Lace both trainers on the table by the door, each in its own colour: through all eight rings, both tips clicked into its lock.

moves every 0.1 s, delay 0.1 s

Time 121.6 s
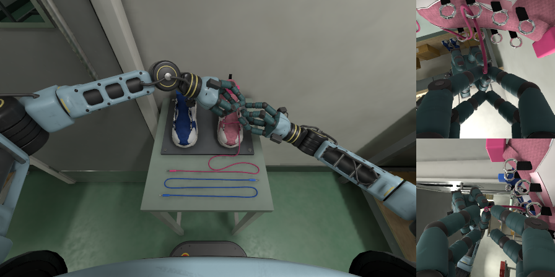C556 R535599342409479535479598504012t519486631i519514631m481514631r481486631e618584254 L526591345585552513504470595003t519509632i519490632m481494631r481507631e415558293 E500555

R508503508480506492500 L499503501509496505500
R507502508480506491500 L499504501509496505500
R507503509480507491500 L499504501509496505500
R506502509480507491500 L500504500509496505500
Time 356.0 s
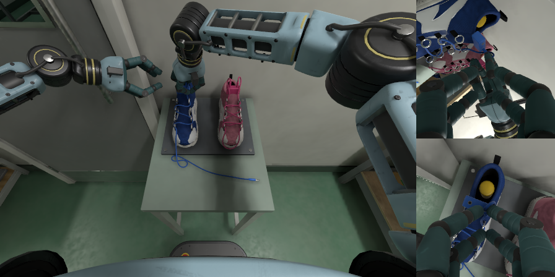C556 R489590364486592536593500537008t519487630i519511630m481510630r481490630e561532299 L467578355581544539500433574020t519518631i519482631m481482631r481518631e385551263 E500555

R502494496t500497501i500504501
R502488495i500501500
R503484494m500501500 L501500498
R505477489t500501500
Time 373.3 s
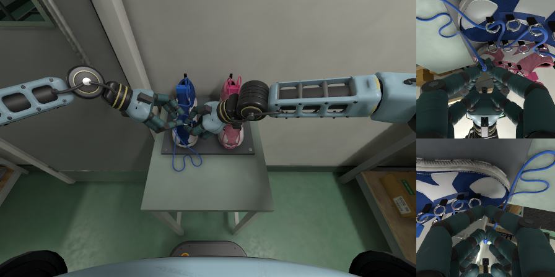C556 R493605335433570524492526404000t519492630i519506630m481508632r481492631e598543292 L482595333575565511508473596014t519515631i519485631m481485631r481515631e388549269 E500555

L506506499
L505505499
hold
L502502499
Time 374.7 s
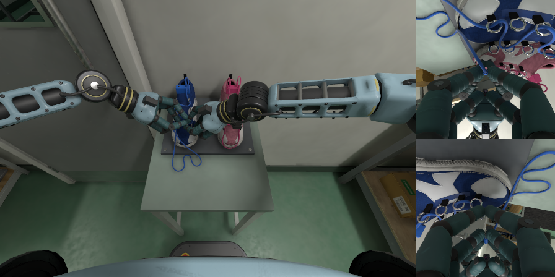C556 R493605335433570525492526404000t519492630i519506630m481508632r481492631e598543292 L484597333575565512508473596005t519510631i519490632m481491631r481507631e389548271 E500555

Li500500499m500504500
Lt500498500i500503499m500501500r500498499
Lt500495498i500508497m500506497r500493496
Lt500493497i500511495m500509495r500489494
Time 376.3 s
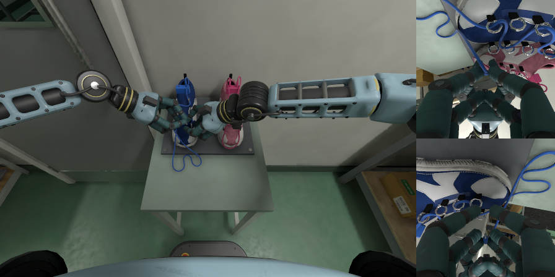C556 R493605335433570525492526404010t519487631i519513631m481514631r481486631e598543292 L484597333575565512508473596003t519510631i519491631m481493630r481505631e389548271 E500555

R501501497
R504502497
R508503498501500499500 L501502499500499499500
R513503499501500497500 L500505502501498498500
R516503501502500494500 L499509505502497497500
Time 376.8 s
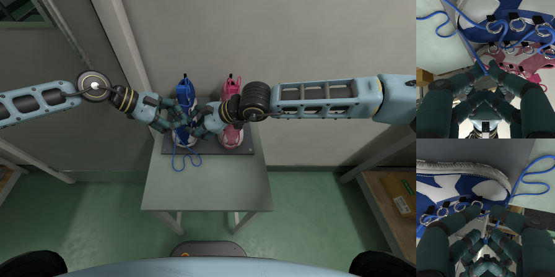C556 R495606335434571525492527404011t519486631i519514631m481514631r481486631e599544291 L484598334576564512507473596003t519510631i519491631m481493630r481505631e389548271 E500555

R518501505503500489500 L499513508502495496500
R516500508503500484500 L499516509502495495500
R513500510504500482500 L499517508502495496500
R508503508503500481500e477487511 L499516505502496497500
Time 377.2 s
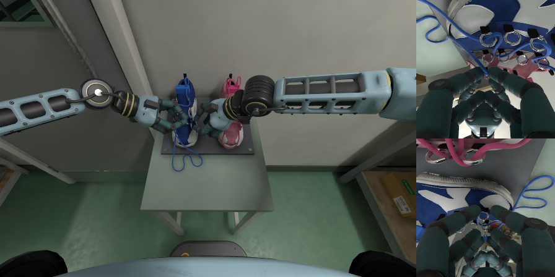C556 R501606339446579527497531405011t519486631i519514631m481514631r481486631e598540291 L484602338578559518501471596003t519510631i519491631m481493630r481505631e389552271 E500555

R502509505503501483500e471489513 L501513502
R497512502502502485500 L502510500501499499500
R494513499502503489500 L502508499
R495510498501502492500 L502505498
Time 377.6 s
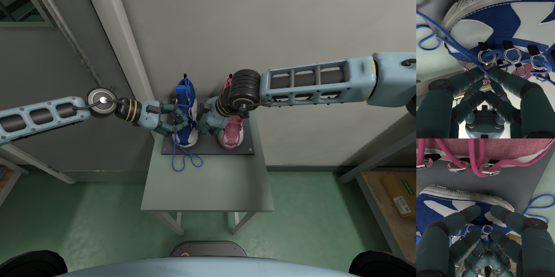C556 R501610341461587530501533406011t519486631i519514631m481514631r481486631e590535294 L484606339579558520498470595003t519510631i519491631m481493630r481505631e389554271 E500555

hold
hold
L501501498
hold
hold
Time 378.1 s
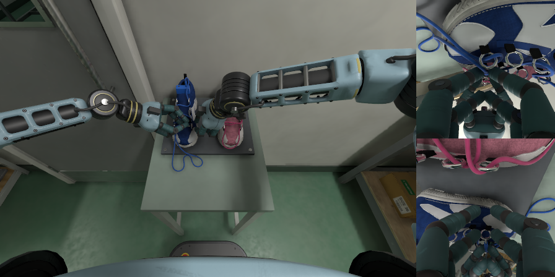C556 R500611340465588531502534406011t519486631i519514631m481514631r481486631e587535295 L484607339579558520498469595003t519510631i519491631m481493630r481505631e389554271 E500555

R500501498
L501500498
L502500498
L503500498
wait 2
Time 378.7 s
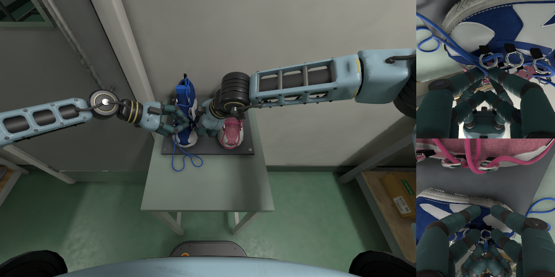C556 R500611340465588531502534406011t519486631i519514631m481514631r481486631e587535295 L485607339579558520498469595003t519510631i519491631m481493630r481505631e390554271 E500555

hold
R501502498 L500500498
R500503499500500502500 L501500499500499501500
R500505499500499503500 L504501499
R500506500500499504500 L509502499
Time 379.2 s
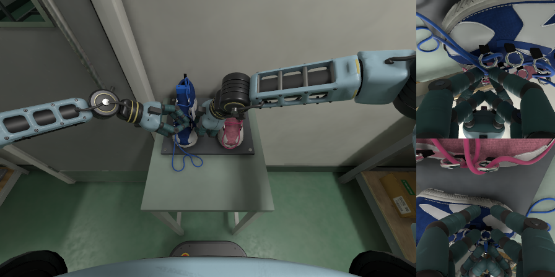C556 R500612341463588531501533406011t519486631i519514631m481514631r481486631e588536295 L485607339579558521498470595003t519510631i519491631m481493630r481505631e390554272 E500555

R500506500500498505500 L511502499
R500506500500498505500 L512502499
R500505499 L511502499
R500505499501499503500 L509501499
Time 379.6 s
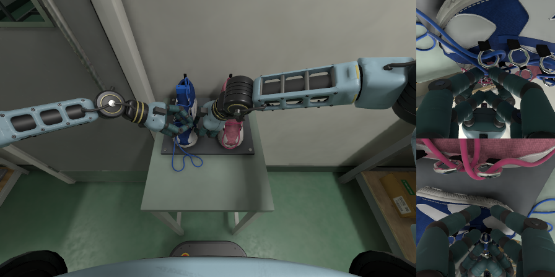C556 R500614341458586530502533406011t519486631i519514631m481514631r481486631e589538295 L488608339579558521497470595003t519510631i519491631m481493630r481505631e392554274 E500555

L506501499
hold
R500501497
hold
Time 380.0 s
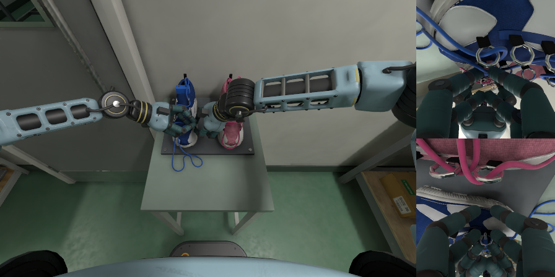C556 R499615342456585530501534406011t519486631i519514631m481514631r481486631e590539295 L490608339579558521497470595003t519510631i519491631m481493630r481505631e392554275 E500555

hold
hold
hold
R501501498
R502501497
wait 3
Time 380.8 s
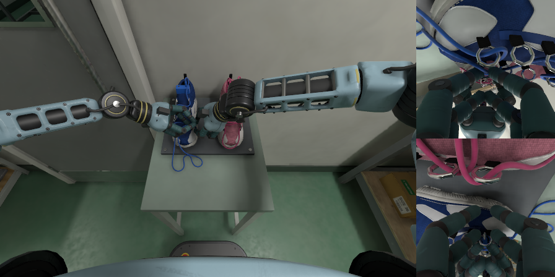C556 R500615341456585530501534406011t519486631i519514631m481514631r481486631e590539295 L490608339579558521497470595003t519510631i519491631m481493630r481505631e392554275 E500555

R500501499t500505500i500495500m500495500r500505500
hold
Rt500506500i500495500m500495500
Rt500506500i500495500m500495500r500505500
Ri500495500m500495500r500505500
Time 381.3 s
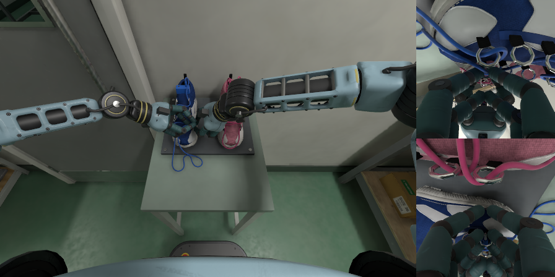C556 R499615342456585530501534406000t519493631i519508631m481509631r481490631e590539295 L490608339579558521497470595003t519510631i519491631m481493630r481505631e392554275 E500555

Rm500495500r500505500
Rt500503498i500496498m500496498r500504498
Rt500504498i500495497m500495497r500505497
hold
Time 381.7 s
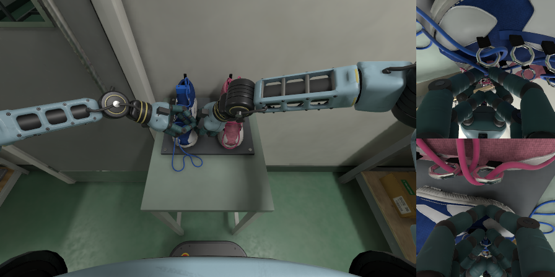C556 R499615342456585530501534406000t519494631i519507631m481508632r481492631e590539295 L490608339579558521497470595003t519510631i519491631m481493630r481505631e392554275 E500555

hold
Rr500504498 Lt500497499i500506498m500504498r500496498
Lt500501500i500499500m500497500r500504500
Lt500504500i500494500m500493500r500510500
Rt500502498 Lt500505500i500494500
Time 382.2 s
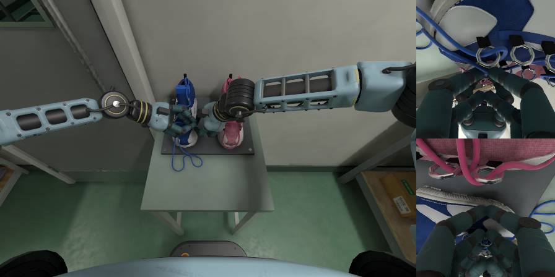C556 R499615342456585530501534406000t519495631i519507631m481508631r481492631e590539295 L490608339579558521497470595005t519511631i519490631m481491630r481506631e392554275 E500555

Li500494500m500495501
Ri500496498 Li500497500
Li500499500
Lm500499500
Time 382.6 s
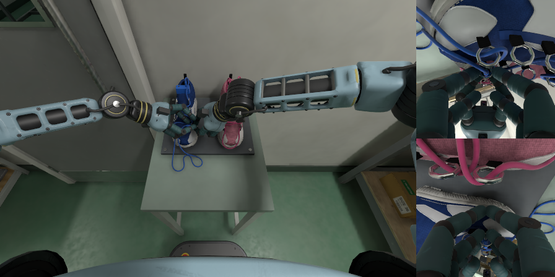C556 R499615342456585530501534406000t519494630i519507631m481508631r481492631e590539295 L490608339579558521497470595015t519516631i519484631m481485631r481515631e392554275 E500555

hold
Rt500502499
L501498497
L501496496
R503501498 L501494496
R507502498 L501493496
R511502498 L501492495
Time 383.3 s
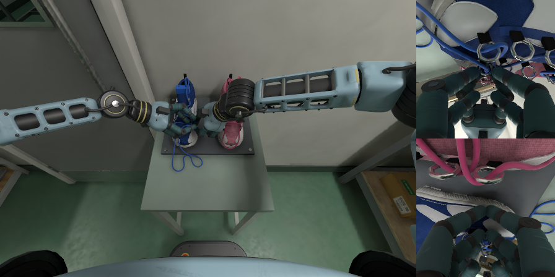C556 R500615342456585530501534406000t519494630i519507631m481508631r481492631e590539295 L490607339579558521497470595015t519516631i519484631m481485631r481515631e392553275 E500555

R513502498501500498500 L501491495
R514498497504501494500 L502491496498500503500
R514494497508502490500 L501491497496500505500
R513489496511502486500 L502493499495499507500
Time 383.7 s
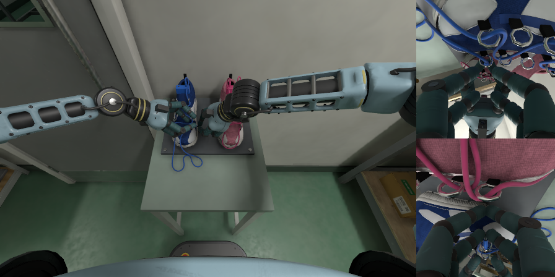C556 R504614342460586533502537407000t519494630i519507631m481508631r481492631e592538294 L490604338578560520498471596015t519516631i519484631m481485631r481515631e392550275 E500555

R510486496513502484500 L502495500494499508500t500499500
R508484496514502483500 L502497501494498509500
R507484496514502483500e478481504 L501498501493498509500
R505484496515501484500 L501499501493498509500
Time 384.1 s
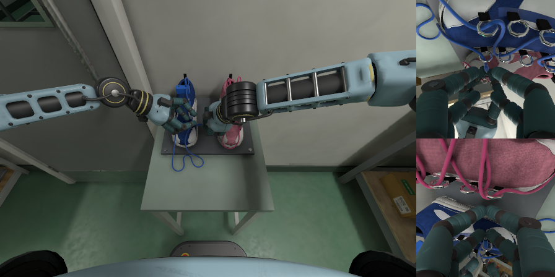C556 R508609341477585547508549413000t519494630i519507631m481508631r481492631e588531294 L490602339571568516499478597014t519515631i519484631m481485631r481515631e395546278 E500555

R504483497515500484500i500497498 L502498501493499509500
R502483497515499484500 L502498501494499509500
R501483497515499484500 L502499501494498509500
R500483497515498484500 L502499502493498509500
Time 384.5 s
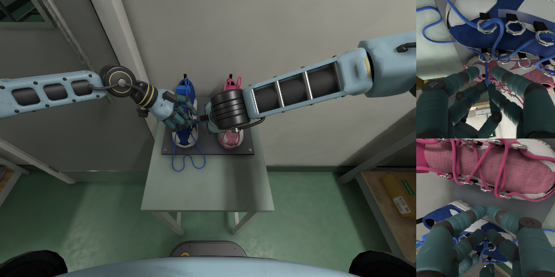C556 R510604341491580560518560422000t519494630i519507630m481508631r481492631e582526294 L491602339565575512499485599014t519515631i519484631m481485631r481515631e398543281 E500555

R500484496514498484500i500497499 L501499502493498509500
R500486497513498486500 L501498501494499508500
R500489497511498489500 L502499500496499507500
R500493498507499493500 L505500499
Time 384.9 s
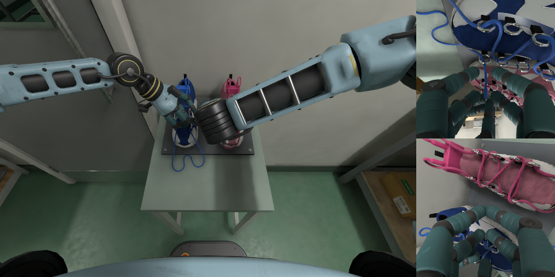C556 R510597341504567574533569435000t519494630i519507630m481508631r481492631e572520294 L491601340555583506498494600014t519515631i519484631m481485631r481515631e403539285 E500555

R501497498 L507502499499499502500
L509503499
L509503499
L508503498
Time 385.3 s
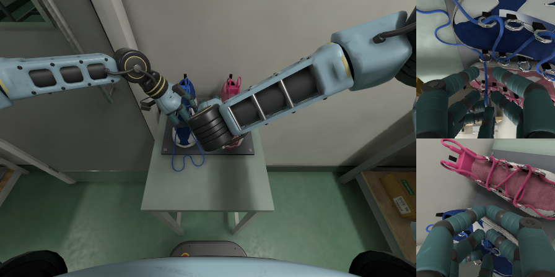C556 R510596341507564577537570439000t519494630i519507630m481508631r481492631e571520294 L493602341553585505498495600014t519515631i519484631m481485631r481515631e406539287 E500555

L507502498
hold
hold
hold
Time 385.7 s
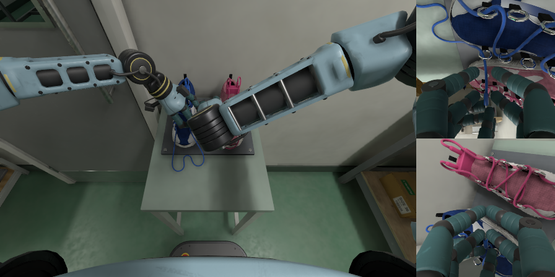C556 R510596341507564577537570439000t519494630i519507630m481508631r481492631e571520294 L495602341553584505498495600014t519515631i519484631m481485631r481515631e407539288 E500555

hold
L500501498501501501500t500496500i500505500m500505500r500496500
L500502499
L501502499501502500500t500496500i500505500m500505500
L501501499500501500500t500496500i500505500m500505500r500496500
Lt500496500i500505500m500505500r500496500
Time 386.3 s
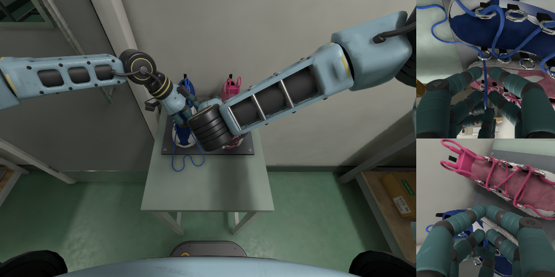C556 R510596341507564577537570439000t519494630i519507630m481508631r481492631e571520294 L495603341553585505499495600006t519511631i519489631m481489631r481511631e407539288 E500555

Lt500496500i500505500m500500499r500501500
Lt500495500i500505500m500500499
Lt500498499i500504498m500507497r500494498
Lt500496497i500508495m500512496r500489496
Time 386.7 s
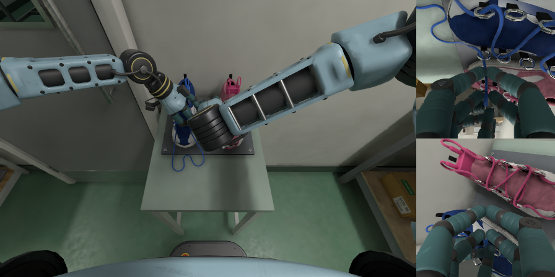C556 R510596341507564577537570439000t519494630i519507630m481508631r481492631e571520294 L495603341553585505499495600000t519507631i519493632m481490631r481512631e407539288 E500555

Lt500499498i500504497m500507498r500494498
Lt500498499i500504498r500494498
Ri500496498 Lt500495498i500508496m500511495r500489496
hold
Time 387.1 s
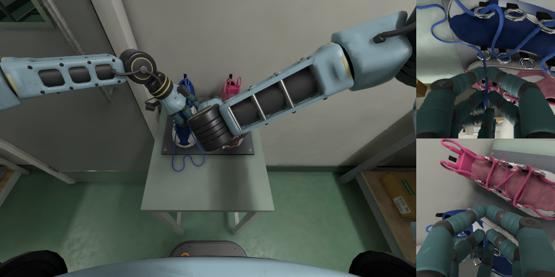C556 R510596341507564577537570438000t519494630i519507630m481508631r481492631e571520294 L495603341553585505499495600000t519507630i519494630m481491631r481511631e407539288 E500555

hold
Ri500496499
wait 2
Rt500501500i500497499m500496499r500504499
Rt500497500i500502499m500500499r500500499
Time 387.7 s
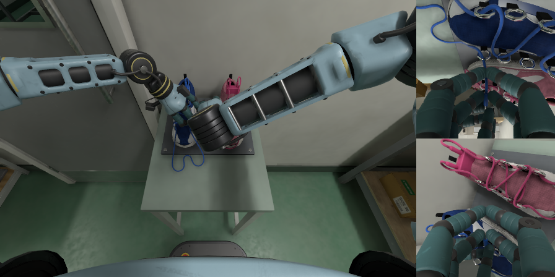C556 R510596341507564577537570439000t519494630i519507631m481508631r481492631e571520294 L495603341553585505499495600000t519506630i519494630m481492631r481510631e407539288 E500555

Rt500493501i500506501m500505500r500496500
Rt500492501i500508501m500506500r500495500
Ri500506501m500506500r500495500
Rt500497500m500503500
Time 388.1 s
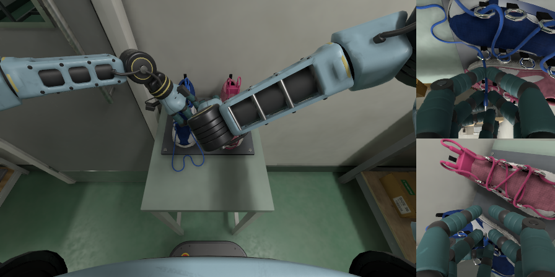C556 R510596341507564577537570439011t519486631i519513631m481513631r481487631e571520294 L495603341553585505499495600000t519506630i519494630m481492631r481510631e407539288 E500555

Rt500500499i500501500
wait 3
R501499497t500500501
R503496494
R509493489498499502500e513496496
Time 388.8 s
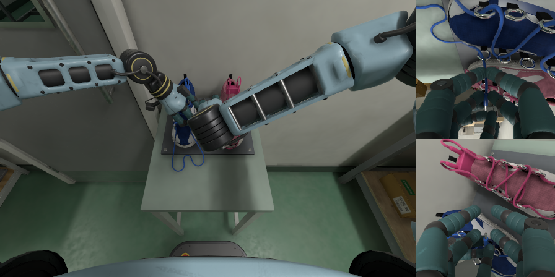C556 R510595340507564577537570439012t519486631i519514631m481514631r481486631e571519294 L495603341553585505499495600000t519506630i519494630m481492631r481510631e407539288 E500555

R518491484496499507500e530494492
R524493482493498511500 L503497497501500500500
R526497483490497515500 L508490497501499499500
R522503487489496517500 L515481496502499497500
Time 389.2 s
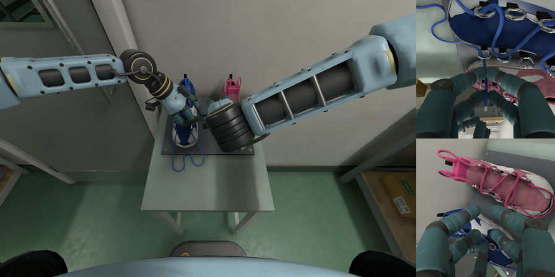C556 R517593335497569572531569434012t519486631i519514631m481514631r481486631e585517290 L496602341553584505499494600000t519506630i519494630m481492631r481510631e407538288 E500555

R518506492489496518500 L520474496502498495500
R513509496489496518500 L523469496502498495500
R511510497488496518500 L524467496502498494500e514491507
R509510498489496517500 L525466496502498494500
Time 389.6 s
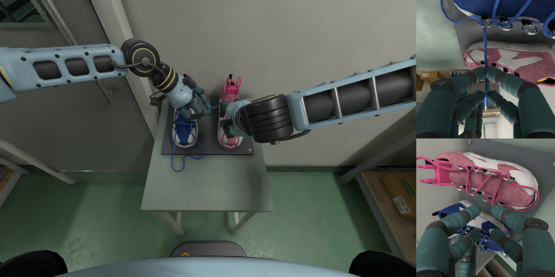C556 R521596333478576561519565426012t519486631i519514631m481514631r481486631e602523283 L503591340558581508496492600000t519506630i519494630m481492631r481510631e409535289 E500555

R508509498491496515500 L525466496502498494500
R506507498494497511500 L519466495502497496500
L508466495503496498500
L489473495502495502500
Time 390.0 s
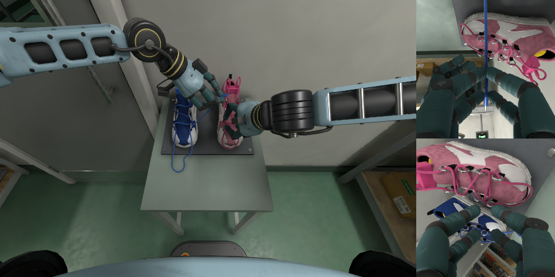C556 R523598333465577554513561422012t519486631i519514631m481514631r481486631e610528279 L510581340562578512493490599000t519506630i519494630m481492631r481510631e411531289 E500555

L467486496501494508500
L450498497500493512500
L442504498499493514500
R494501500499500501500e491497508 L439509498499492514500
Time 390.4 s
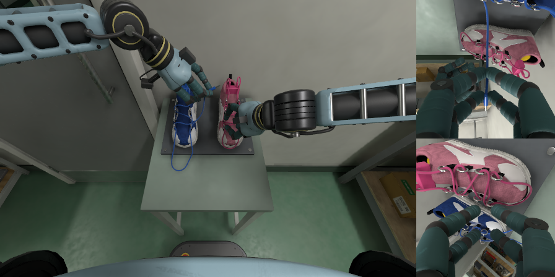C556 R523598333464577553513561421012t519486631i519514631m481514631r481486631e611528278 L496576339552584518486488598000t519506630i519494630m481492631r481510631e404525282 E500555

R485500502497500503500e483497514 L440514499498493514500
R473500505496499505500e477498520 L442522499498493513500
R462499507495498508500e472501524 L445528501498493512500
R456499508494498510500e470504525 L448534501498494510500
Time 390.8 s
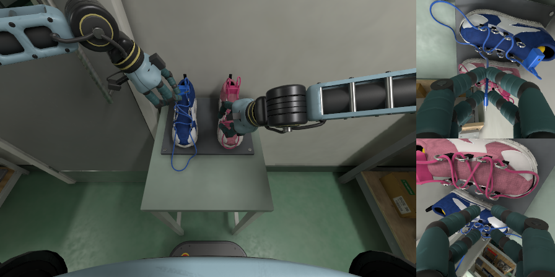C556 R515598335460577550511558419012t519486631i519514631m481514631r481486631e605527283 L476582340537591520479487597000t519506630i519494630m481492631r481510631e397527276 E500555

R453499508493497511500e467506525 L451537501499494509500
R452499509493497511500e466508524 L459539502500496507500
R451498509494497511500e465510523 L471540505502500503500
R451499508494498511500e465513522 L483541507504503500500
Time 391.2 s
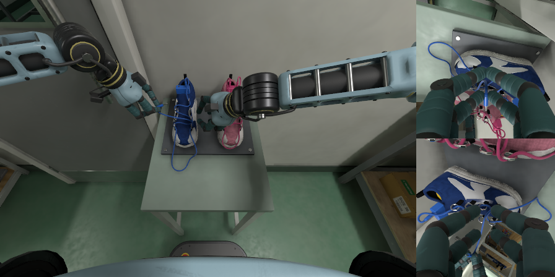C556 R499597339449575542506552415012t519486631i519514631m481514631r481486631e595528290 L461595341529593522476485596000t519506630i519494630m481492631r481510631e392532272 E500555

R452499508494498511500e465515520 L493540509506505497500
R456502508493497512500 L500538509508507496500
R463507507492497513500 L504535509509510496500
R473513505493497513500 L507529509510512496500
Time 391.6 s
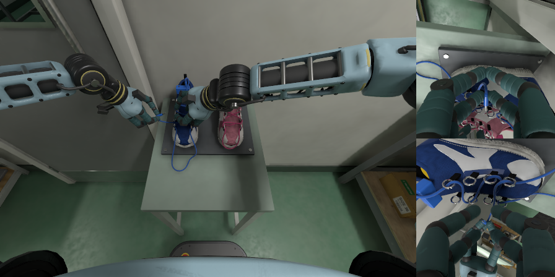C556 R483597342438571533503544410012t519486631i519514631m481514631r481486631e585533296 L460609345535590526483479596000t519506630i519494630m481492631r481510631e391538272 E500555

R486517503493497512500 L510522508511514496500
R495518501495498511500 L511515507511514496500
R499516500496498509500 L510511505510512497500
R500512499497499507500 L507507503508509498500
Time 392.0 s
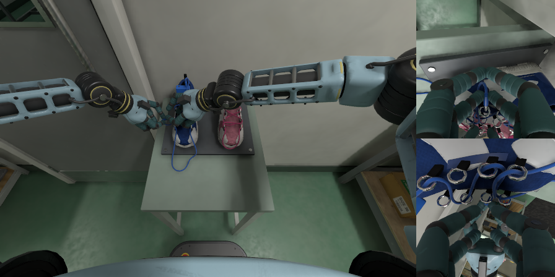C556 R478602344429565527500538408012t519486631i519514631m481514631r481486631e584540297 L462615348543585530496469595000t519506630i519494630m481492631r481510631e392541274 E500555

hold
L502501499502502499500
Le508500510
hold
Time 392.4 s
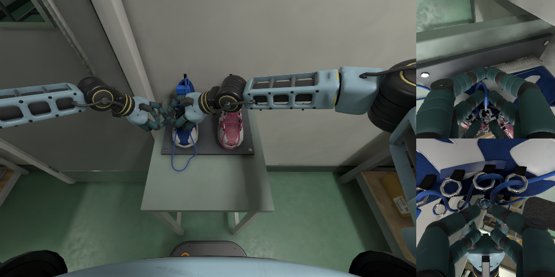C556 R478604345426562524499536407012t519486631i519514631m481514631r481486631e585545297 L464616349546583532501464593000t519506630i519494630m481492631r481510631e391543274 E500555

hold
hold
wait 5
R500501497 L501500498501501500500
L502500498501502499500
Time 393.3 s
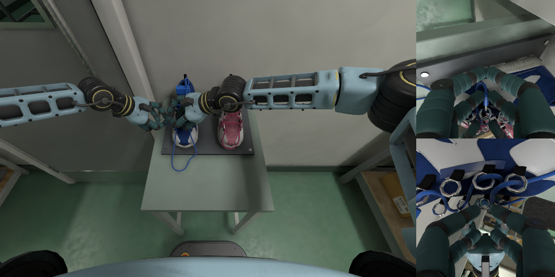C556 R478604345426562524499536407012t519486631i519514631m481514631r481486631e585545297 L464616350546583532501464593000t519506630i519494630m481492631r481510631e392542274 E500555

R501502498 L504499497
R501502498 L507497497
R501502497 L509497496
R500502497 L510496496
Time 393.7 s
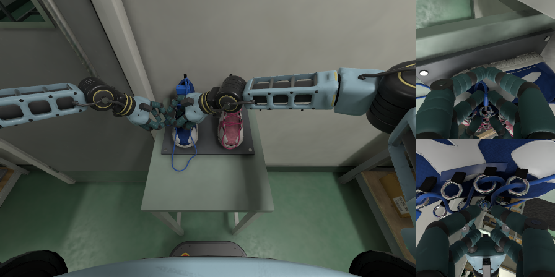C556 R478605345426562524499536407012t519486631i519514631m481514631r481486631e585545297 L466615349548582531502463593000t519506630i519494630m481492631r481510631e392542274 E500555

R500503497 L509497496
L509497496
R501502497 L508497496
R501502497 L507498497
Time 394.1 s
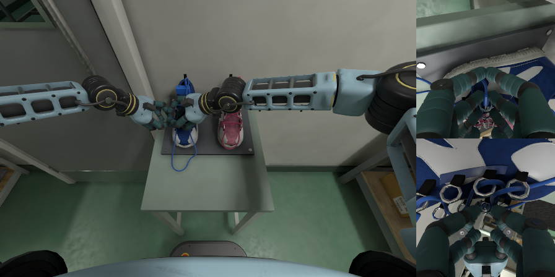C556 R478606345426562524500536407012t519486631i519514631m481514631r481486631e585546297 L468614349548582531502463593000t519506630i519494630m481492631r481510631e393542275 E500555

L505499497
R500501497
hold
hold
hold
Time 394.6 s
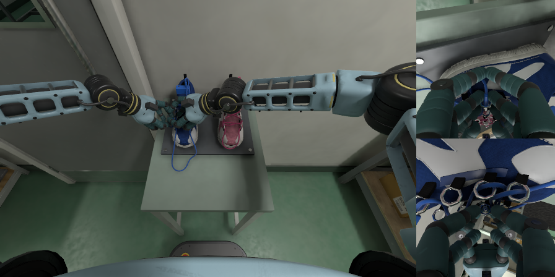C556 R478606346426562524499536407012t519486631i519514631m481514631r481486631e585546297 L469614349548582531502463593000t519506630i519494630m481492631r481510631e393541276 E500555

R500500496501501500500t500506500i500495500m500495500r500504500
hold
R500500495t500506499i500495500r500504500
Rt500506499i500494499m500495500r500504500
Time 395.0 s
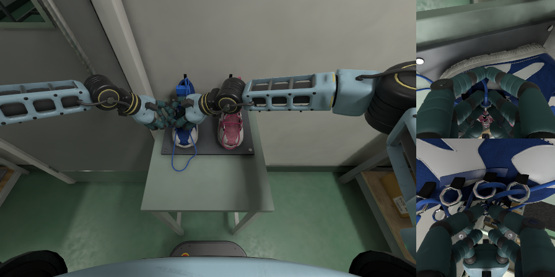C556 R478606345426562525499536407002t519492631i519510631m481510631r481489631e585546297 L469614349548582531502463593000t519506630i519494630m481492631r481510631e393541276 E500555

Rt500504500i500494500m500495500r500504500
Rt500501500i500499500m500495500r500504500
Rt500500499m500495500r500504500
Rt500500499m500495500r500505500
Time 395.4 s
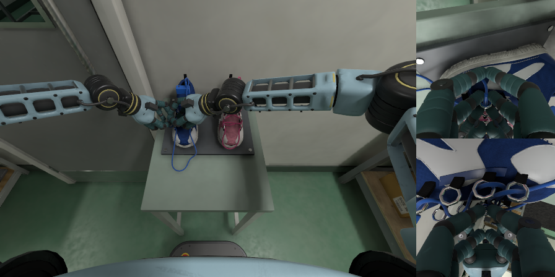C556 R478606345426562525499536407001t519492632i519510632m481506632r481492631e585546297 L469614349548582531502463593000t519506630i519494630m481492631r481510631e393541276 E500555

Rm500494500r500505500
Rr500506499
Rr500508499
Rt500504498i500493497m500492495r500508496
Rt500505498i500492497m500491495r500508496
hold
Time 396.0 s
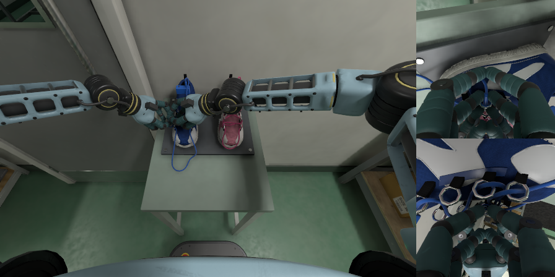C556 R478606345426562525499536407000t519492631i519509631m481505633r481493633e585546297 L469614349548582531502463593000t519506630i519494630m481492631r481510631e393541276 E500555

hold
Li500508497
Lt500498499i500504498m500507497r500493497
Lt500504500i500496500m500499499r500500499
Lt500508501i500491501m500494500r500504500
Lt500508501m500494500r500505500
